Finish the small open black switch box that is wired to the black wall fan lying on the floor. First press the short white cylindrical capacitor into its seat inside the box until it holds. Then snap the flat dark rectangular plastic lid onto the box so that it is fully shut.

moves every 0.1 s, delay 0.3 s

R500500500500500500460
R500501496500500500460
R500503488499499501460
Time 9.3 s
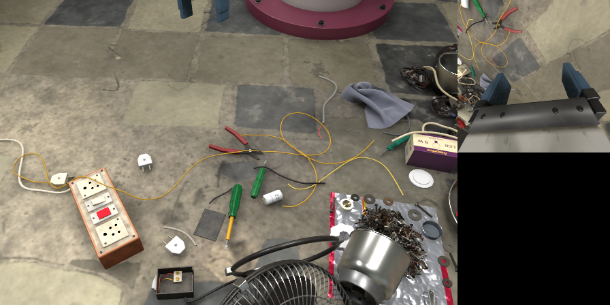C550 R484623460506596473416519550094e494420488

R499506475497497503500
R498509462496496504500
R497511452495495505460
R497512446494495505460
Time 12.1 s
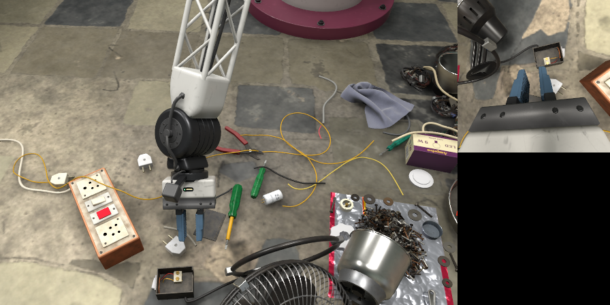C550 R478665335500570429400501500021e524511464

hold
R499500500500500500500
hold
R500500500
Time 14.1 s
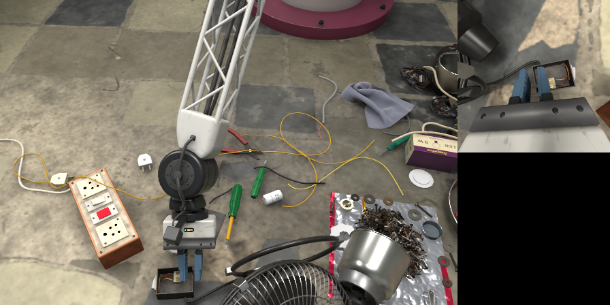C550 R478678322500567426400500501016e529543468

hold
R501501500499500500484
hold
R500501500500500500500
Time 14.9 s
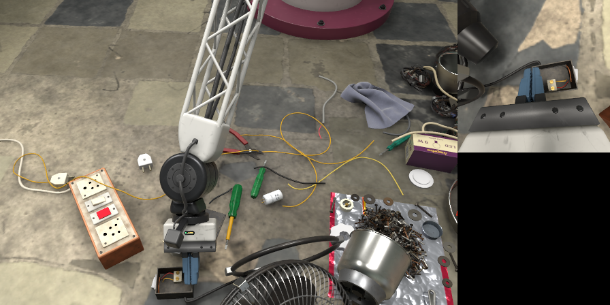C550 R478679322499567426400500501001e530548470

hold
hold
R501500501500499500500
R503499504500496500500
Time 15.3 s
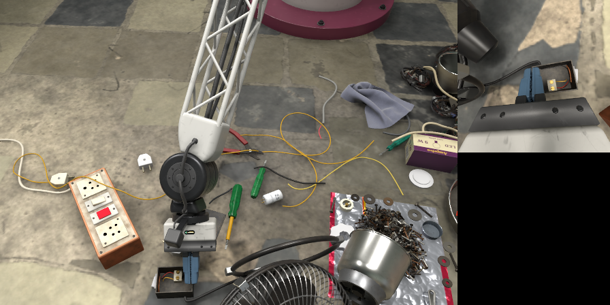C550 R478679322500567426400500501001e530547470

R505499509500492500500
R507500513500488500500
R510501517500485500500
R510500518500483499500
R510500519501481499500
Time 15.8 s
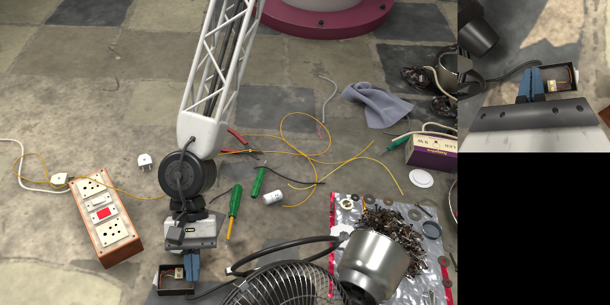C550 R479679325505567426400500493001e528544470

R510500520501480500500
R510500518500481500500
R508500516500483499500
R506500513500486499500
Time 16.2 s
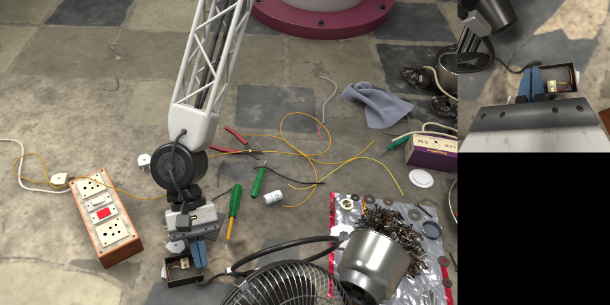C550 R484679332523567429405499468001e524538470

R503500509500491499515
R502500504501495499500
hold
R501500500500500500500
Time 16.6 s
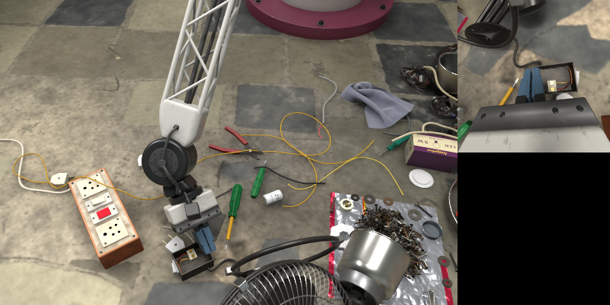C550 R486679338537567435414499450001e521538470

hold
hold
R500500500
hold
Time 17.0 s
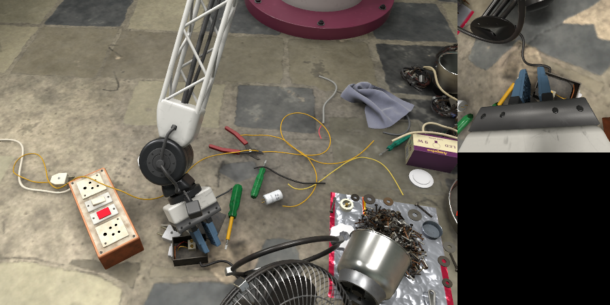C550 R487679339540567437415500447016e521538470

hold
hold
R500498501
R499495501500500500512
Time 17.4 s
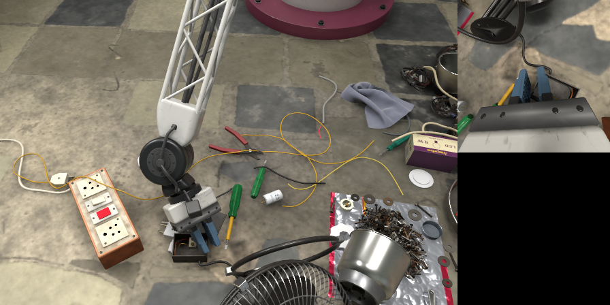C550 R487679339540567437415500447016e521538470

R497489503
R496484505
R496483507
R495484507
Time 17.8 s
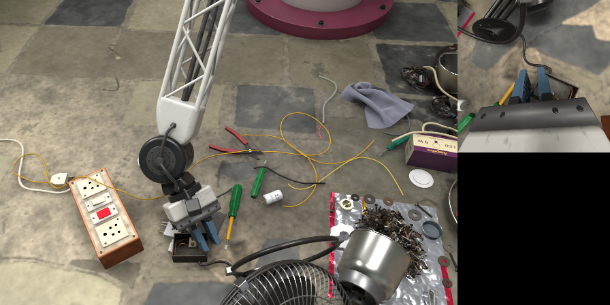C550 R486677340540567437415500447019e520534469

R496487506
R497491505
R498496503
hold
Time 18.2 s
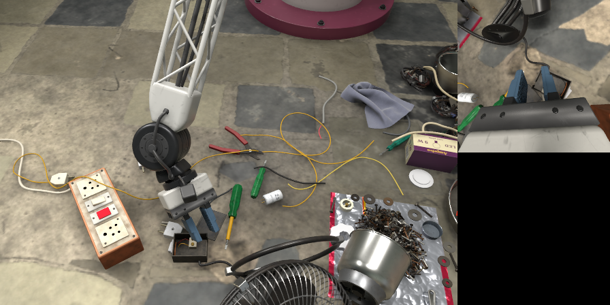C550 R485670342539567437415500447028e517522467

hold
hold
hold
hold
hold
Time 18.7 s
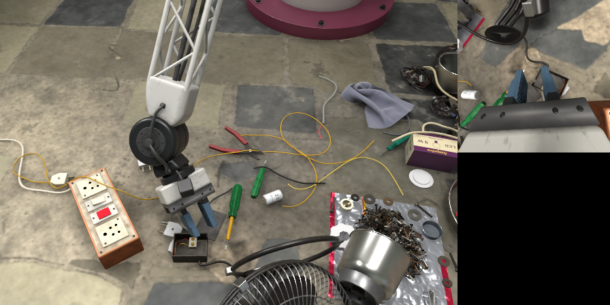C550 R484669343540567437415500447028e516520467

hold
R504499503501496500506
R509498507502490500500
R516495512503483500500
R521494517505477500500
R524492518505473501500
R526494520506470501500
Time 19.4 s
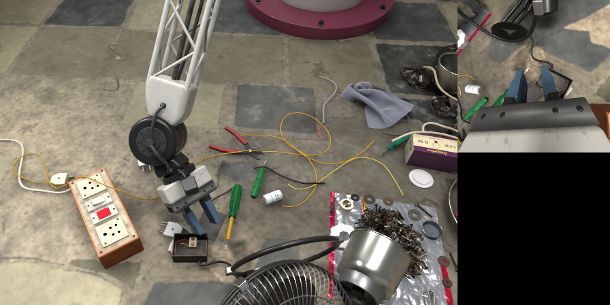C550 R488668346548568445423501436028e515518466

R527497522506469501500
R526499521506470502500
R525502522505470503500
R524503521505469504500
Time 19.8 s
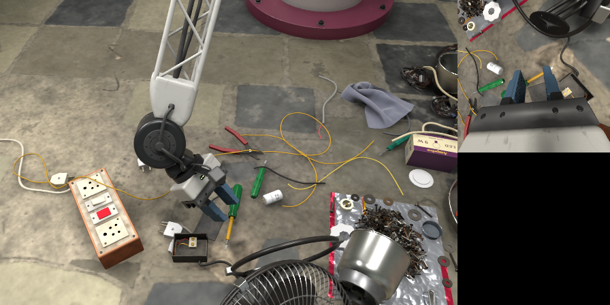C550 R498666354563573473455506411034e517516462

R524506521505469504500
R524509521504470504500
R521511520504471504500
R520511518503473505500
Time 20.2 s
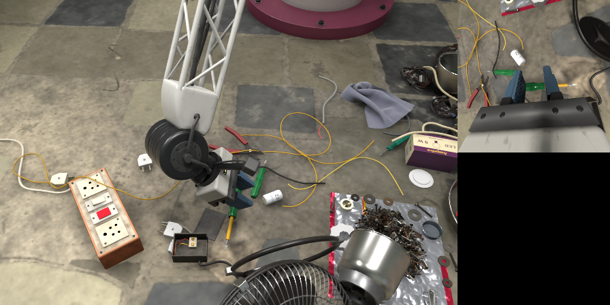C550 R509667363564577507497512401034e524517459

R515509514502479504500
R510506509501487502500
R504503504501493501500
R502501501
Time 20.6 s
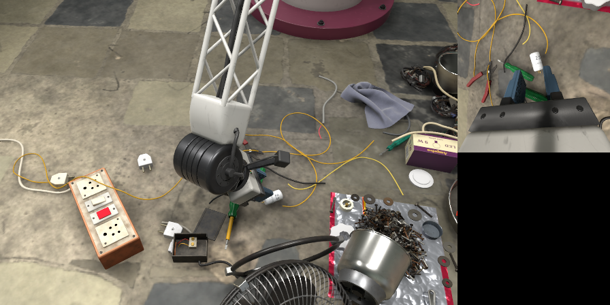C550 R516671370553579530530516406034e530520457

hold
hold
R500500500
hold
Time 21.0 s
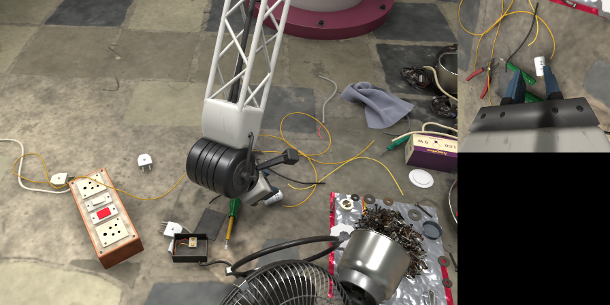C550 R518672372549580536538517409034e533521456

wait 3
R504503501500500500497
R509507501
R514512502
R516514503
R514515503
R509513502
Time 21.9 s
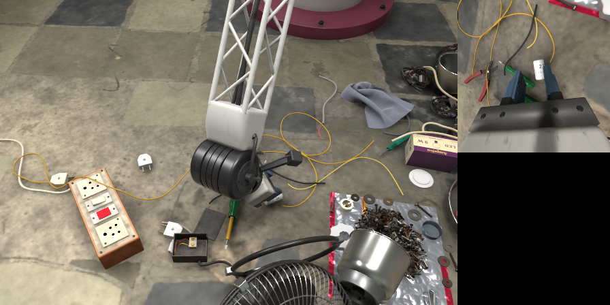C550 R520674372549580536538517409031e534522456

R505510501
R502505500
R501503500
hold
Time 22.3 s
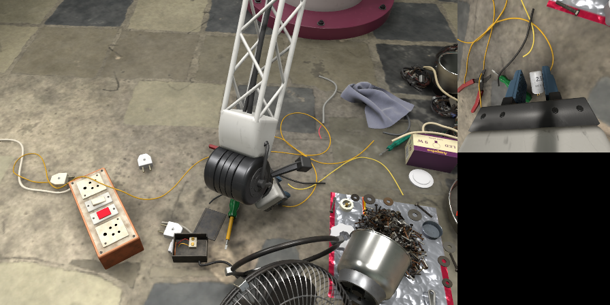C550 R525680373549579536538518409031e538527457

R500501501500500500495
R500500501
hold
hold
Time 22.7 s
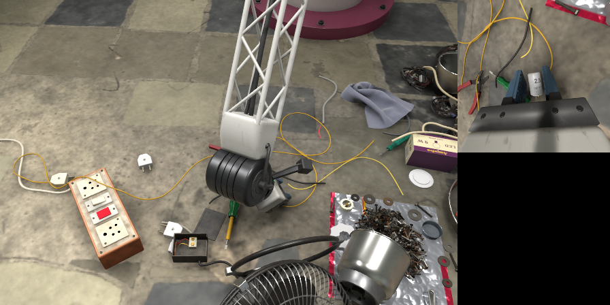C550 R526681373549580536538517409031e538529458

R500500500500500500495
hold
R500500500500500500495
hold
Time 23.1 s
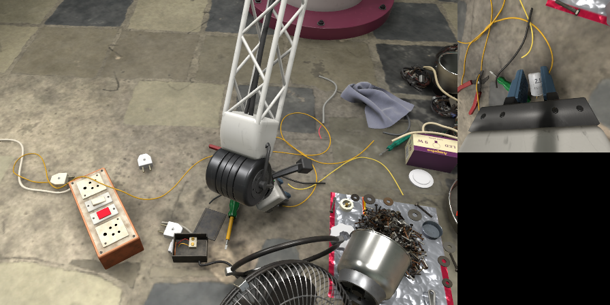C550 R526681373549580536538517409023e538529457

R500500500500500500495
hold
R500500500500500500505
hold
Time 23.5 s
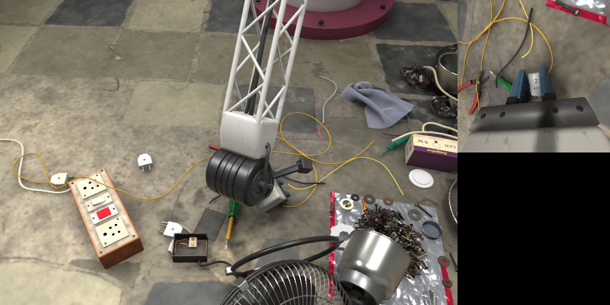C550 R526681373549580535538517409021e538528457

hold
R500496500
R500491500
R500483499500501500500
R499478498501503500500
R499479498504508500500
R499485498506514500500
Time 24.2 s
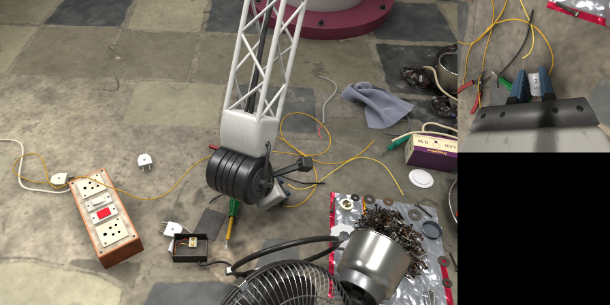C550 R526679374549580535538517409021e538523456

R498491497508520500500
R497495496510525499500
R498497494510528497500
R498497493510529497500
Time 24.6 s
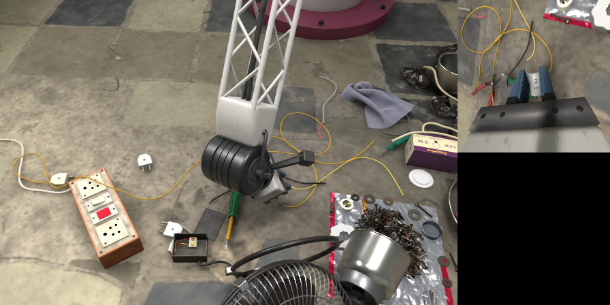C550 R526671373554578532523523406021e535515454

R497497494510529496500
R496497494509529495500
R497498494508529494500
R497498493508529493500
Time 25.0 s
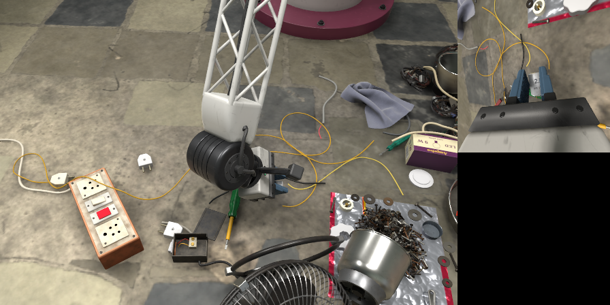C550 R525670370567572519486537408021e530516456

R496497493508529492500
R496497493508529493500
R496498494511529495500
R495499494514529497500
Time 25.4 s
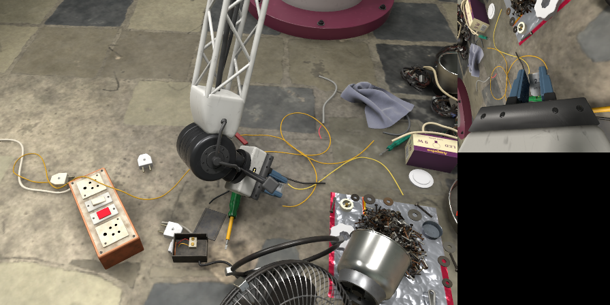C550 R523669367577564497455551427021e524514458

R494498494518528498500
R496500496521526497500
R496499496521525493500
R496498496519525490500
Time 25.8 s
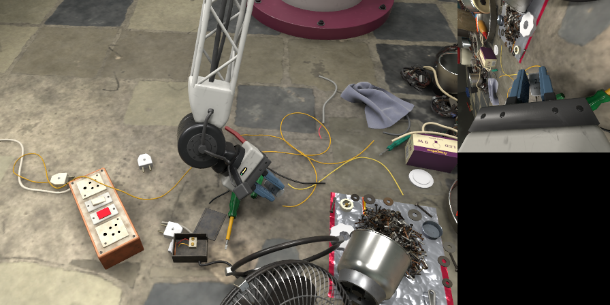C550 R521668365576561477436563456021e522509458

R496498496516524487500
R496497494513523485500
R496497495509522483500
R496496494506522483500
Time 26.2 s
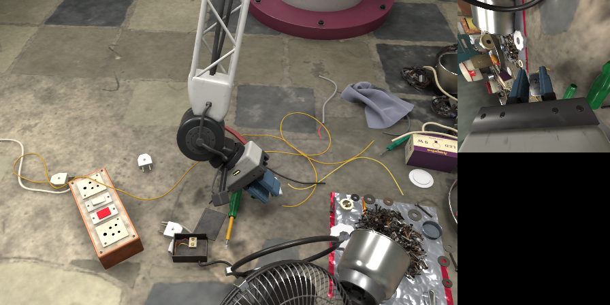C550 R519667363571562466437577508021e521505457

R497496494502521483500
R496496494499521483500
R495497494497520485500
R495498495499519488500
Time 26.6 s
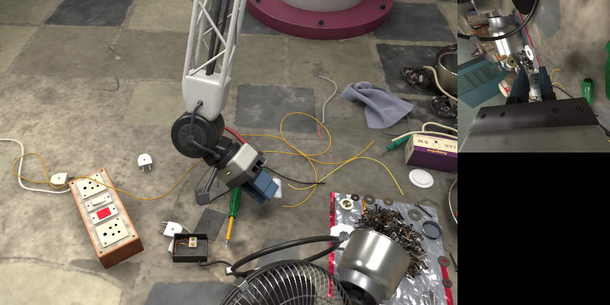C550 R518666360571549450464587535021e519508459

R495500496505518491500
R495500496511517492500
R495499495515515491500
R496501497517515488500
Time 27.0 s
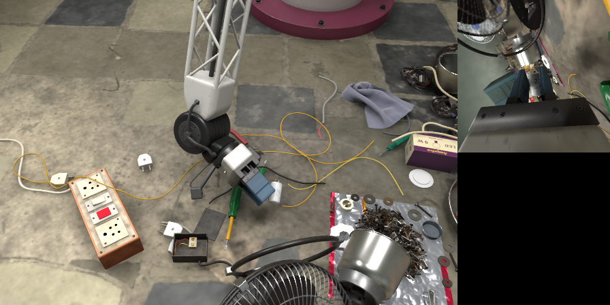C550 R516665358564535432490592539021e519510460

R496501497516516485500
R496500496515516483500
R495499495512517481500
R495499496509518479500
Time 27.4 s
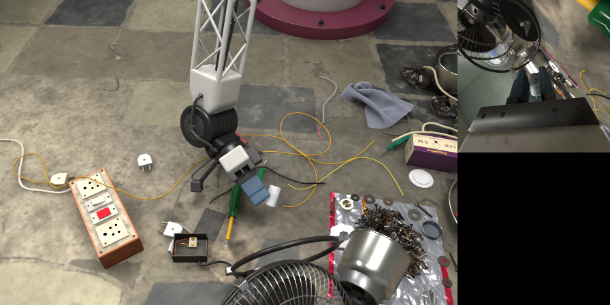C550 R514665357551542425519580558021e520504457

R496500497506519477500
R495498496503520476500
R495498496500521475500
R494498495497522475500
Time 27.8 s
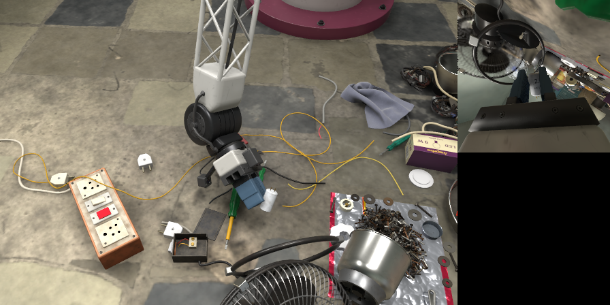C550 R512665355545541421550562561021e520504457

R493498495495524475500
R492498496494525476500
R493498496496525477500
R493499496500524477500
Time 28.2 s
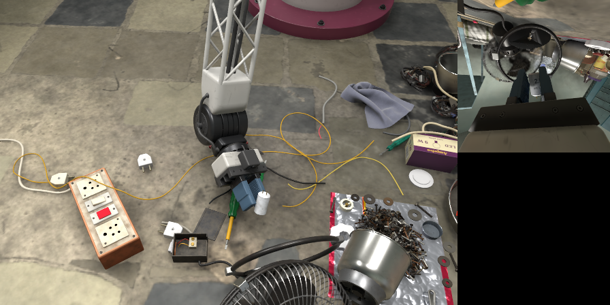C550 R509664353529526408587533537021e523509457

R493499495501523475500
R494502497504521475500
R495500496504519475500
R494500497503518475500
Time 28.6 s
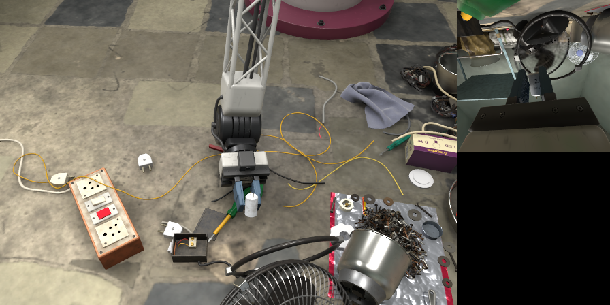C550 R506663351503518402600500503021e529510455

R494501497501517475500
R495501497499517475500
R495500497496516475500
R495499497494516475500
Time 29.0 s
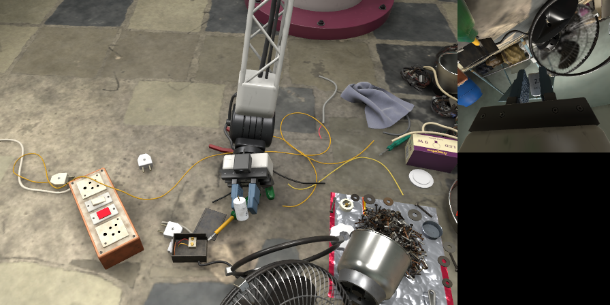C550 R504664350485524404592469478021e532507453

R495499497492515476500
R495499497490515477500
R495500498490514479500
R495500497491514481500
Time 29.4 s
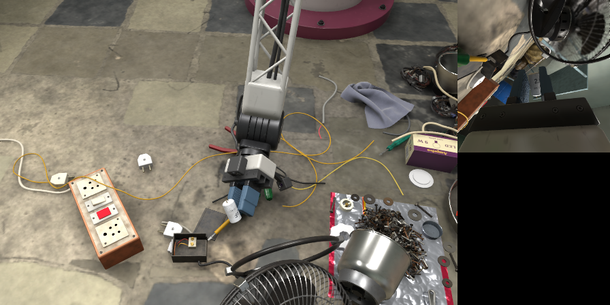C550 R501664349471527408563433461021e536506451

R495501498496515484500
R495502499503516487500
R495502499509516487500
R495504499511516485500
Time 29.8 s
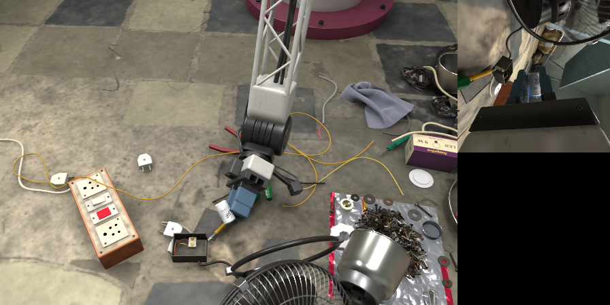C550 R499664348460525412531413461021e540507450

R497504499510516483500
R497503500508517481500
R497502499504517478500
R497503499500518477500
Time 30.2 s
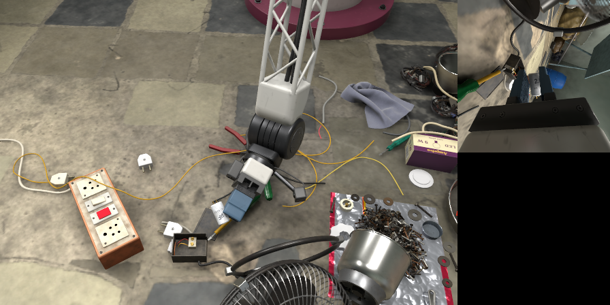C550 R497665348448544427503415448021e543501447

R498504500496519477500
R498502499492519478500
R497501497487519479500
R497500496483520482500
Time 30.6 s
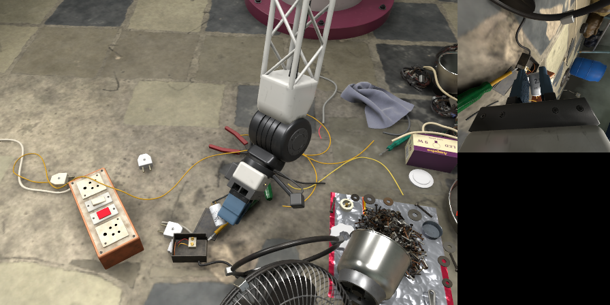C550 R496667347448562442463422450021e542496445

R496500497479521485500e501508502
R496499497476522488500
R495499497475523492500
R495498497476524494500
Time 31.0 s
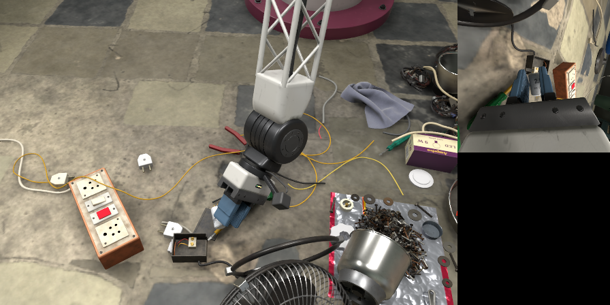C550 R495667346451566443433429476021e542497446

R495500499481525492500
R495501500486526489500
R496502499490526486500
R497503500492525483500
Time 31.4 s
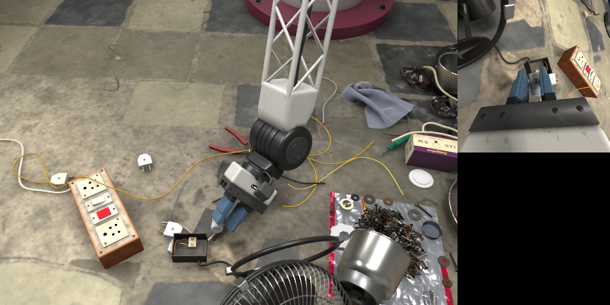C550 R492667345437552442424442530021e546505447

R497502499492524481500
R497502499492522482500
R498501499495514489500
R499501500498505496500
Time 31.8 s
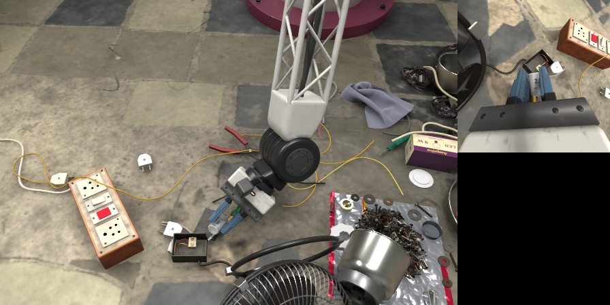C550 R491667345430557456430462561021e547506446

R500500500
R500500500500500500500
hold
hold
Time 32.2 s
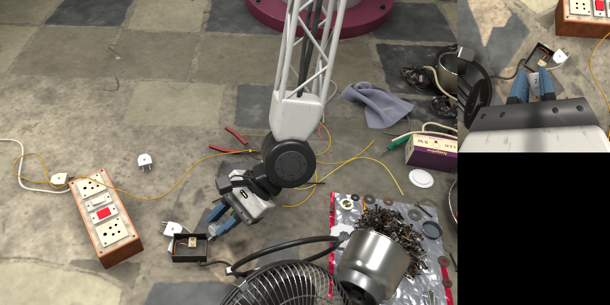C550 R490668345433565466440479577021e547505445

R499501499495509493500
R498502498490518487500
R497501498486522484500
R497502498485522485500
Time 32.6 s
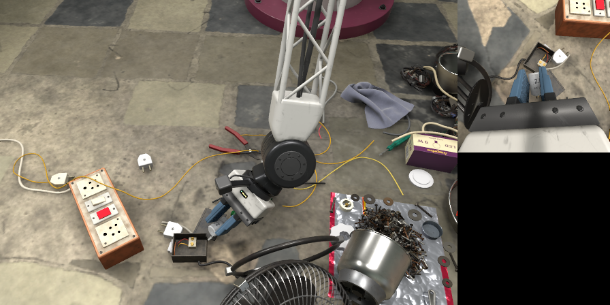C550 R490668345433567467443483580021e547505445

R497501497484521486500
R497501497483521488500
R496501497483520490500
R496501496484517492500
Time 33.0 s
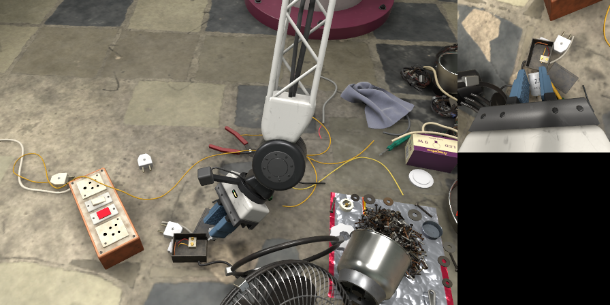C550 R488669343439574472471512595021e545506446

R498501498487513494500
R499500499491509497500
R499500500496504499500
hold
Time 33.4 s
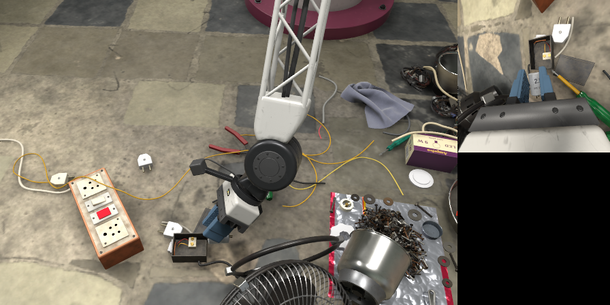C550 R487669342441575470496534594021e544507447

hold
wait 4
R496501499
R490502498
R481504498
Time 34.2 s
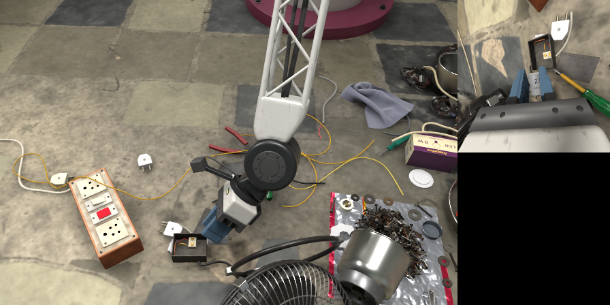C550 R487669342441574470502539592021e544508448

R475506498
R474508498
R476508497
R481509499
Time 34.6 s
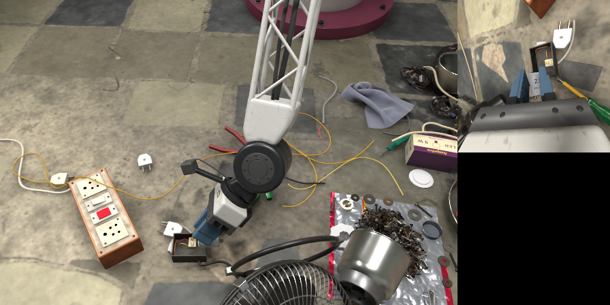C550 R480671341441575470502539592021e541512450

R488509499
R494510499
R497510500
R498508500
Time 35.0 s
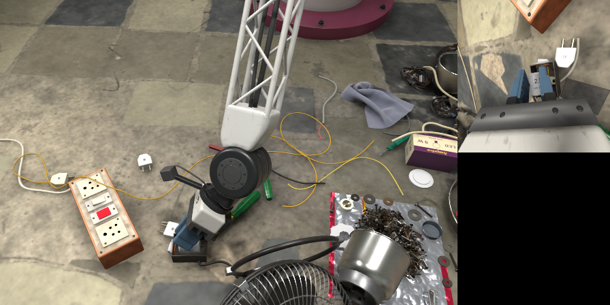C550 R472675341441574470502539592021e537521454

R500507500
R500505500
R500501499500500500510e501507505
R500501500500500500505
